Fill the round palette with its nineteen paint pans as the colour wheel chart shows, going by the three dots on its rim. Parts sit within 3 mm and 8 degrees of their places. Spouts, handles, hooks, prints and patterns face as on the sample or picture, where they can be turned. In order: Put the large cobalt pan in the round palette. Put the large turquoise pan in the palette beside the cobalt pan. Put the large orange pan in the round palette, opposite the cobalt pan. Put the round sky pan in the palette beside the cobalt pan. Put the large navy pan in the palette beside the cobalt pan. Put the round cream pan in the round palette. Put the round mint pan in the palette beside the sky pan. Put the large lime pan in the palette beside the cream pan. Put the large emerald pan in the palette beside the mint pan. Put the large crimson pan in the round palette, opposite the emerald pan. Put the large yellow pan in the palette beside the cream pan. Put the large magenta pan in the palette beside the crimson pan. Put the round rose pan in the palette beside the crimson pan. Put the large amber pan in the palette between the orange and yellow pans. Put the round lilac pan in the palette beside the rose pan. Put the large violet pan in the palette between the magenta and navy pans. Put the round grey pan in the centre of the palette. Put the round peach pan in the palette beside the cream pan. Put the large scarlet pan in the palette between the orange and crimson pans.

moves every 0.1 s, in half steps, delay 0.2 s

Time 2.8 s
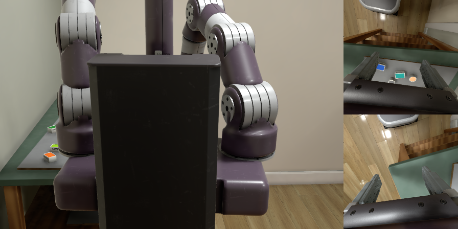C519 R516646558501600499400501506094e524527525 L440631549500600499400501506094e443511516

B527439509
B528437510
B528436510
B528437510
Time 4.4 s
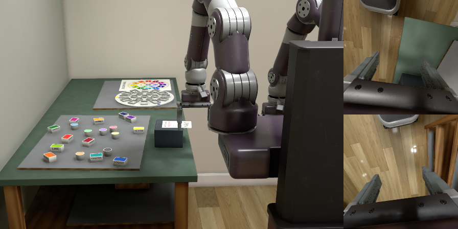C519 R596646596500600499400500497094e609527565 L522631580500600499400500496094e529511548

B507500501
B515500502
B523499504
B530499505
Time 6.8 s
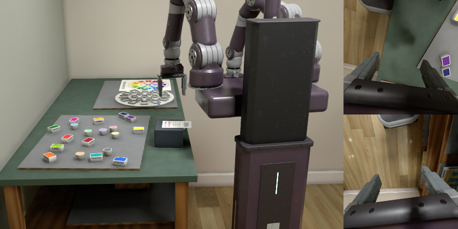C519 R573646713501600499401500483094e591527683 L502631687501600499402500482094e515511655

B514500502
B507500501
hold
hold
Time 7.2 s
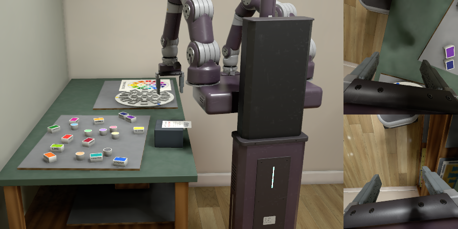C519 R571646722501600499402500482094e589527693 L500631695501600499402500482094e513511665

hold
hold
hold
hold
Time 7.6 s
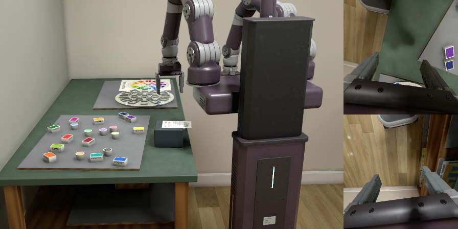C519 R571646721501600500402500482094e589527694 L500631695501600499402500481094e513511665

hold
hold
E509502
E532505
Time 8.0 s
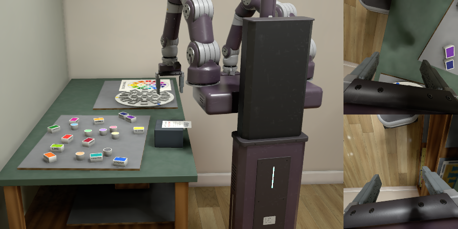C519 R571646722501600499402500482094e589527694 L500631695501600499402500481094e513511665

E563511
E596516
E621521
E635523
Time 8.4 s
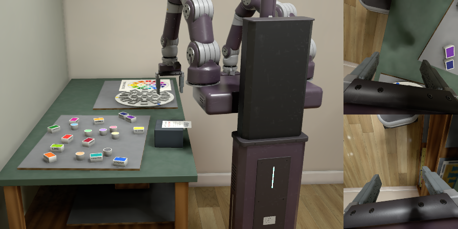C519 R571646722501600499402500482094e589527694 L500631695501600499402500481094e513511665

E636524
E623521
E598517
E563511
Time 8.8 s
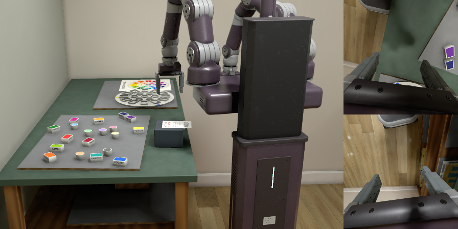C519 R571646722501600499402500482094e589527694 L500631695501600499402500481094e513511665

hold
hold
hold
hold
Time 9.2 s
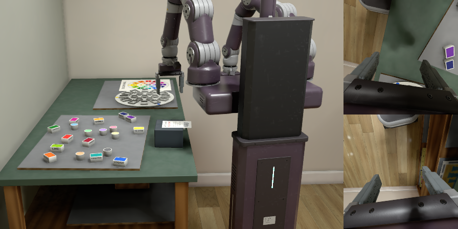C519 R571646722501600499402500482094e589527694 L500631695501600499402500481094e513511665

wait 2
L492498490501498502460
L478498479503494501460
L458498461503486501460
L441500447500482500482
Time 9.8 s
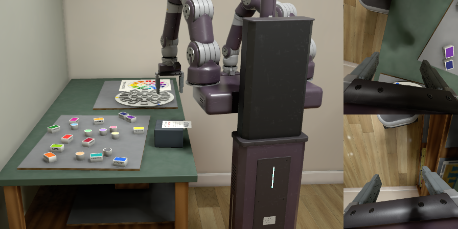C519 R571646722501600499402500482094e589527694 L499631694500600499402500481091e513511665

L428500435498478501500
L423498428499476503500
L424498427499476503500
L424498426498476501500
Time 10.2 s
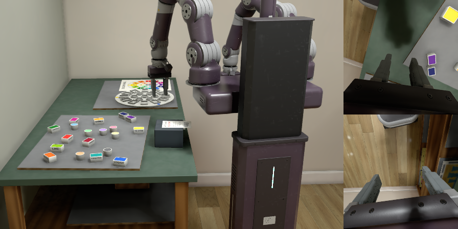C519 R571646722501600499402500482094e589527694 L486631684501600500405501468042e505510659

L428498421498476501500
L434500415499474503500
L443500409499474503500
L451498403498472501500
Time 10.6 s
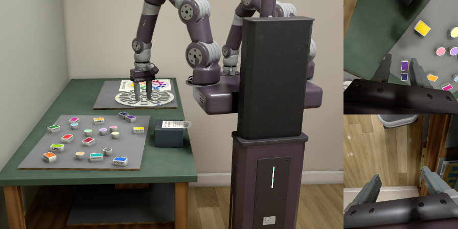C519 R571646722501600499402500482094e589527694 L470631668501600501413501451042e495511649

L461498401496472502500
L469498398496474502500
L478498394498472501500
L487498391498472501500
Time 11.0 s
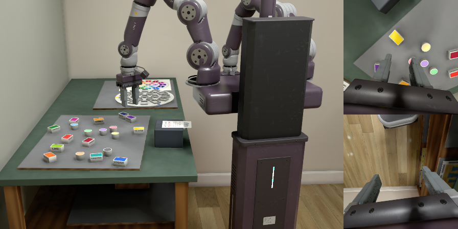C519 R571646722501600499402500482094e589527694 L459631647501600501425501434042e489511638

L496500391498474501500
L500500392496474502500
L503498393496474502500
L505498392498474501500
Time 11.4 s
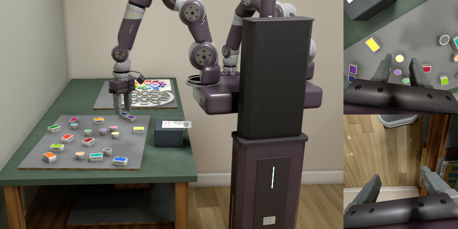C519 R571646722501600499402500482094e589527694 L455631624500600501440501420042e487511624

L504498390497474499500
L505498392497474499500
L506500394497476499500
L504502394498476501500
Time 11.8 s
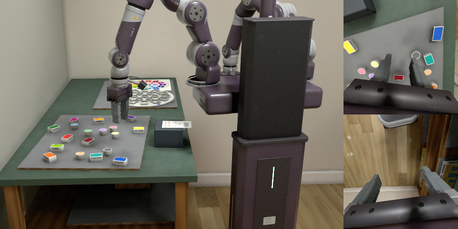C519 R571646722501600499402500482094e589527694 L455631601500600501457501410042e488512611

L504516401496476502500
L504536416497480499500
L502560447497488499500
L502574478498494501500
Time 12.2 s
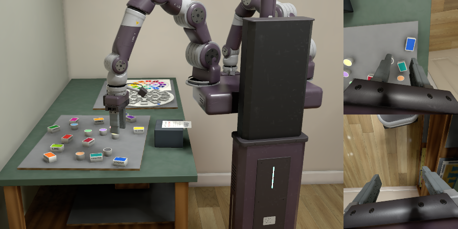C519 R571646721501600499402500482094e589527694 L456633578500600501474501403042e488516598

L502562495
L502538499
L503516501
L503504501
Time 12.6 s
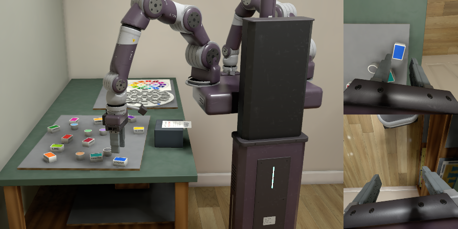C519 R571646721501600500402501482094e589527694 L456647571500600501480501402042e482527590

hold
hold
hold
hold
L503496501
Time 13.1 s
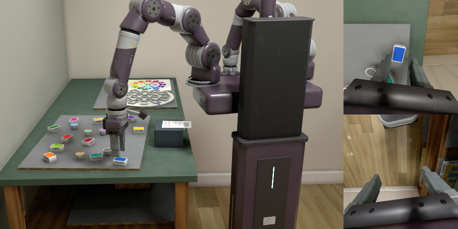C519 R571646721501600500402501482094e589527694 L456649571500600500480500402042e481529589

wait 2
L502498499
hold
L503500501
L507508506500502500500
L512518508498504501500
L509522507
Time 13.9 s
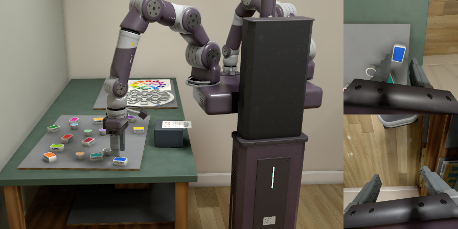C519 R571646721501600500402501482094e589527694 L456649571500600500480500402042e481529589

L503522503
L502522499
L502522499
L502514499500500500500
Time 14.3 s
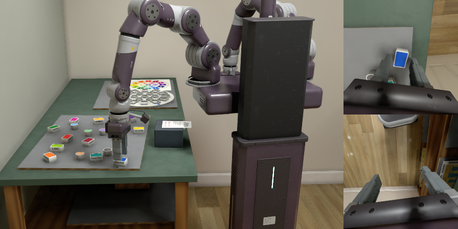C519 R571646721501600500402501482094e589527694 L458654573500600500478500402042e480532589

L503508501
hold
hold
L502498499500500500482
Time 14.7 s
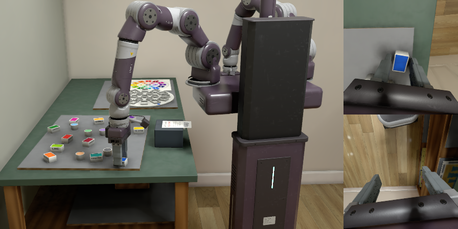C519 R571646721501600500402501482094e589527694 L458658572500600500478500402042e478535587

hold
hold
hold
L500498500500500500495
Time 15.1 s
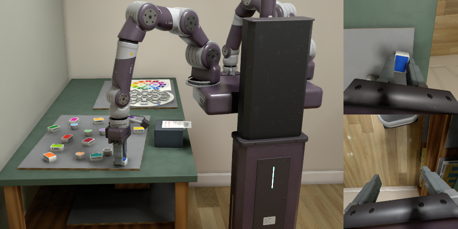C519 R571646721501600500402501482094e589527694 L458658572500600500478500402029e478535587

hold
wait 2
L503484501
L503466501
L503442501
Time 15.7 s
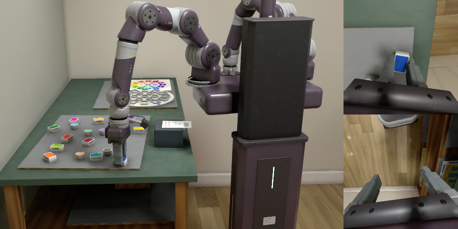C519 R571646721501600500402501482094e589527694 L458658572500600500478500402028e478535587

L503418501
L503406507500502500500
L501408523502504499500
L498436557502506499500
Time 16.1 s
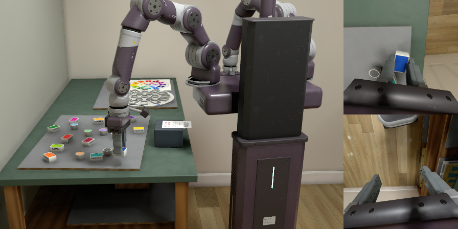C519 R571646721501600500402501482094e589527694 L458646573500600499478499402028e483525591

L496468588502510499500
L495488604502514499500
L496498610502514499500
L497500607502514499500
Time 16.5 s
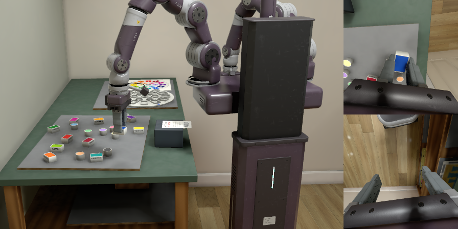C519 R571646721501600500402501482094e589527694 L457632584500600499473499404028e489514602

L496498610503514501500
L500498610503514501500
L502500610503514501500
L504500609503514501500
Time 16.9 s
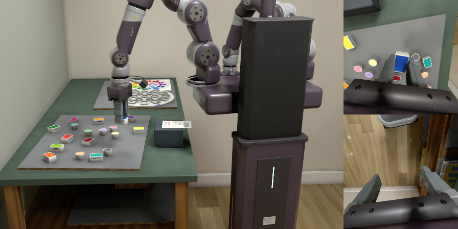C519 R571646721501600500402501482094e589527694 L456631608500600499463499407028e488512616

L508500607504512498500
L510498608504514498500
L512498608503514501500
L517498608503514501500
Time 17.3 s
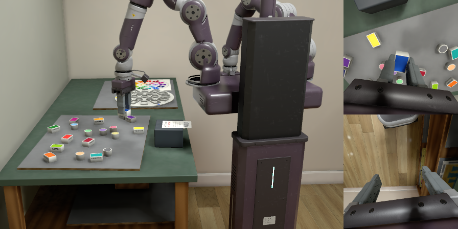C519 R571646722501600500402501482094e589527694 L456631632500600499454499411028e488511629

L519498609504514498500
L522500606504514498500
L526500604502514499500
L527498606503514501500
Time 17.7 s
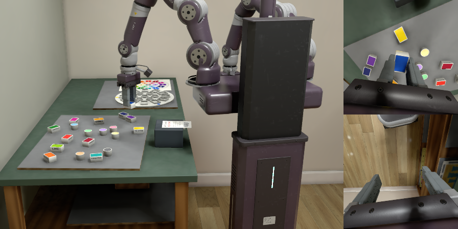C519 R571646722501600500402501482094e589527694 L459631655500600499445499417028e490512643

L528498605504512498500
L528498605504512498500
L529498607502514499500
L528498603502514499500
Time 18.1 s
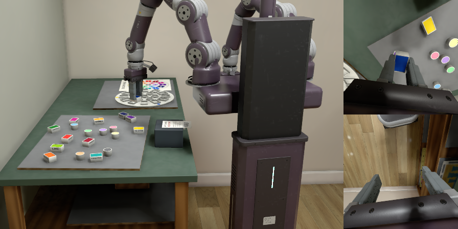C519 R571646722501600500402501482094e589527694 L464631678500600499437499423028e493515655

L528498603502514499500
L530498604502514499500
L530498604503514501500
L528498603503514501500
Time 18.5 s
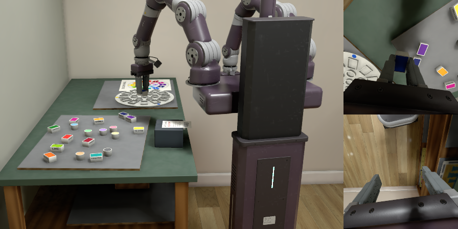C519 R571646722501600500402501482094e589527694 L470631701500600499429499430028e497519668

L528498603502514499500
L528500605502514499500
L528500605502514499500
L528506603504512498500
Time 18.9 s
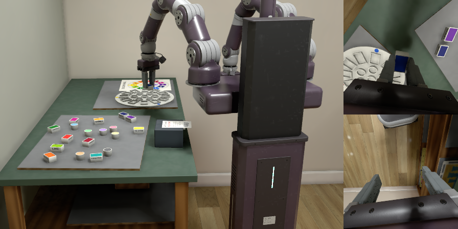C519 R571646722501600500402501482094e589527694 L475631724500600499422499438028e501527680

L526518593504512500500
L520544563503508501500
L510568530503504501500
L505568511
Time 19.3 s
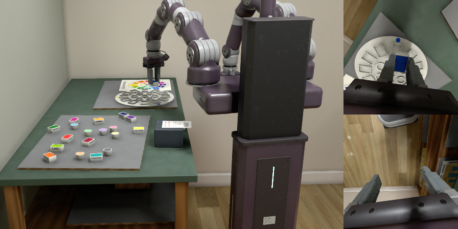C519 R571646722501600500402501482094e589527694 L480634746500600499416500445028e504540691

L503554501
L504538498
L504522498
L502508499500500500500
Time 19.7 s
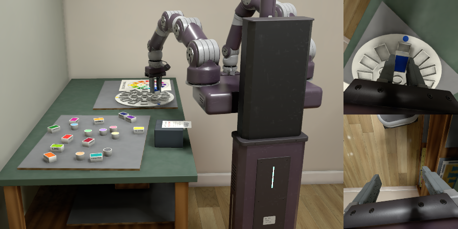C519 R571646722501600500402501482094e589527694 L482647750500600500415500447028e503552696

hold
hold
L503498497
L502498495
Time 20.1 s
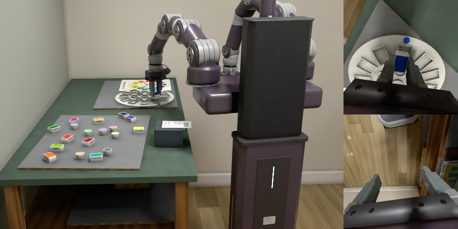C519 R571646722501600499402501482094e589527694 L482651751500600500415500447028e503554696

L501502487
L500508478
L500510485
L500510496
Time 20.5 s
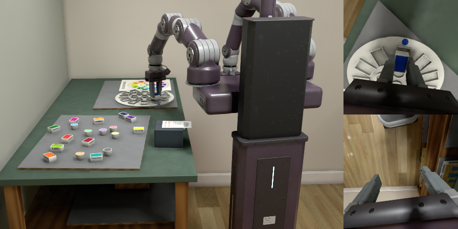C519 R571646722501600499402500482094e589527694 L481651749500600500415500447028e503554696

L501510502
L501508502
L502508499
L503510497
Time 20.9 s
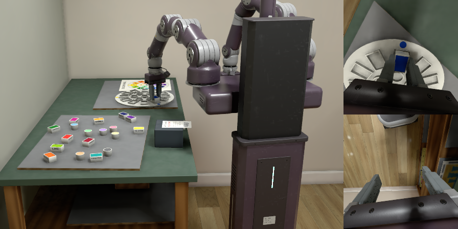C519 R571646722501600499402501482094e589527694 L481654748500600500415500447028e502555696

L503506497
hold
hold
L501500497500500500510
L501500497500498500508
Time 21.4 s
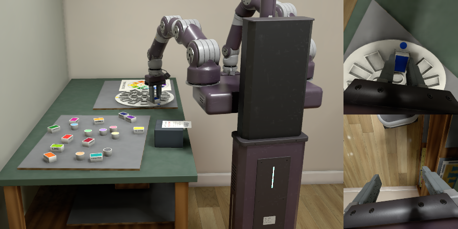C519 R571646722501600499402500482094e589527694 L481656748500600500415500447028e502556696

hold
hold
L504488498
L504468498
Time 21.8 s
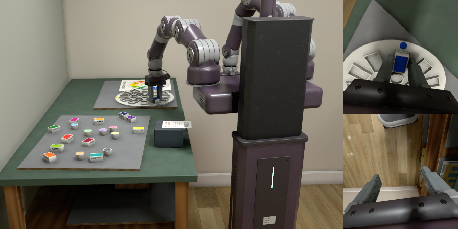C519 R571646722501600499402501482094e589527694 L481656748500600500416500446036e502556696

L499458483500498500500
L491462456500492500500
L482472430500486500503
L476484410501482502500
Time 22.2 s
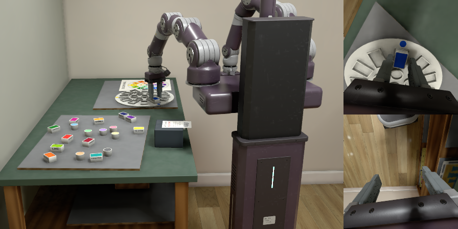C519 R571646722501600499402501482094e589527694 L481651747500600500416500446036e503551695

L473494399501478502500
L472496395501478502500
L472498397501478502500
L472498395501478502500
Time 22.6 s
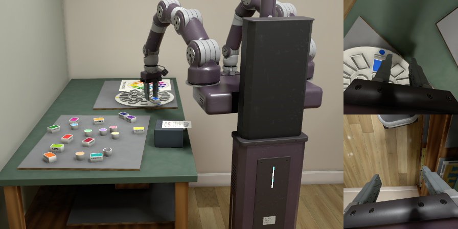C519 R571646722501600499402500482094e589527694 L476648729499600501424500435039e499538686

Re502502499 L471498393501478502500e469468457
L472498395499478503500
L473500394499478503500
L473500394499478503500
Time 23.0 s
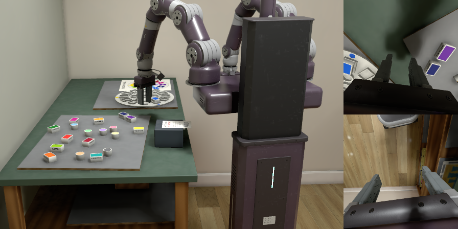C519 R571646722501600499402501482094e589527694 L469647706497600503436501423039e493530675

L472498395498478501500
L472498395497478499500
L473498394497478497500
L473498394496478495500
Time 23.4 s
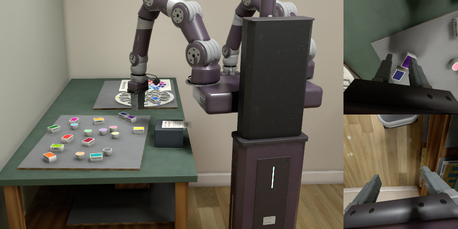C519 R571646722501600499402500482094e589527694 L463647683496600502450500414039e487525663

L473498392496478495500
L473500392497478497500
L473500394497478499500
L473498394498478501500
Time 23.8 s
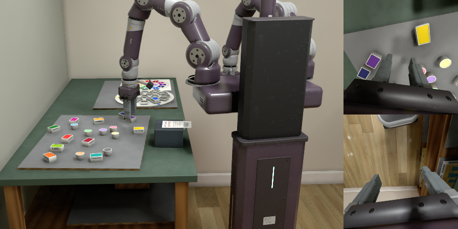C519 R571646722501600499402500482094e589527694 L457647660499600501465501406039e480524649

L473498394498478501500
L472498395499478503500
L471498393498478505500
L471498393499478507500
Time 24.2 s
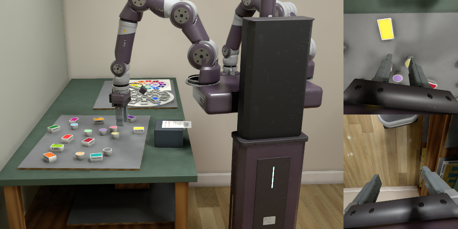C519 R571646722501600499402500482094e589528694 L451647637500600501481501402039e475524633

L471496393499478509500
L471496393498478510500
L471498393498478510500
L471498393498478510500
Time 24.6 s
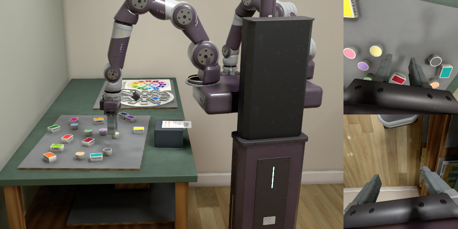C519 R571646722501600499402500482094e589528694 L445647614496600501498501400039e474525617

L472500395497478508500
L475504402498480505500
L482510425497484503500
L489518459
